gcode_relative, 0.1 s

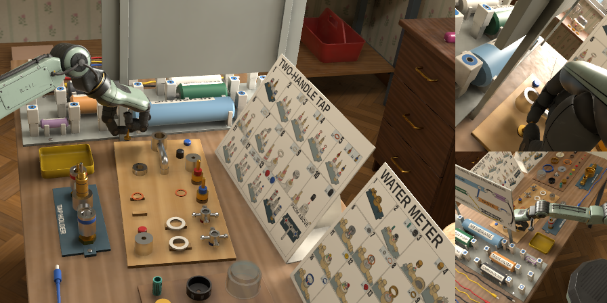R 537 385 65, 6 3 -100, 94 35 7, 0, tips 22 44 128, 25 64 131, 8 52 80, -13 49 71. Base. Camera 620 -978 929, 10 83 -55, 99 -6 9

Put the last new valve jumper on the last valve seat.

G91 G1 X-4.1 Y-18.9 Z11.7
